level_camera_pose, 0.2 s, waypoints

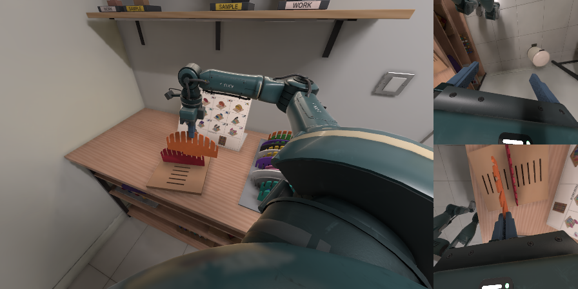R -94 340 463, -9 100 0, 16 1 99, 3. L -404 127 -147, -1 100 0, -71 0 -71, 110. Base. Head -45 41. Camera 585, 0 65 76, 100 0 0
R476585366491600500516501599003 L399532213499600500429500429110 B500500500 E500500

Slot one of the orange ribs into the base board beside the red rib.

R467594369491600501516501599000
